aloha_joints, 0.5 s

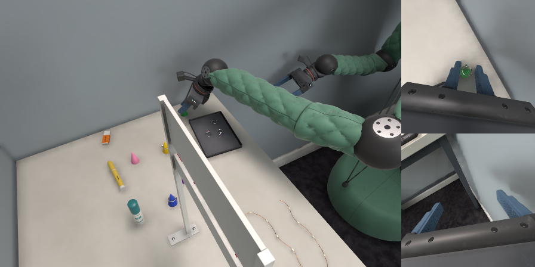R joints 4 16 -40 120 -5 -53 -150, 638 58 740, 78 41 -48, 41 -91 -12, 110. L joints 65 46 -73 84 -132 57 46, 991 348 836, 60 -1 -80, 2 -100 2, 29. Torso joints 666. Camera 690 1092 1506, 22 -67 -71, -97 -25 -5
[1.129, 0.810, -1.281, 1.470, -2.299, 0.993, 0.798, 0.26, 0.071, 0.281, -0.703, 2.093, -0.085, -0.929, -2.622, 1.00, 0.666]

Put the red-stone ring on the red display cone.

[1.152, 0.820, -1.269, 1.507, -2.303, 1.065, 0.842, 0.26, 0.071, 0.282, -0.703, 2.093, -0.086, -0.928, -2.622, 1.00, 0.666]
